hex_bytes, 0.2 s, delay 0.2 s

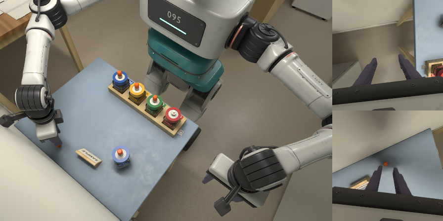R -326 739 264, -12 99 -4, -35 -1 94, 35. L 203 621 81, 0 100 0, -80 0 60, 68. Base. Camera 800, 8 88 46, 100 -9 0

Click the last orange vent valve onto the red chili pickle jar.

8077FA80A8097FE7EFBAA800800800800800800773800800800
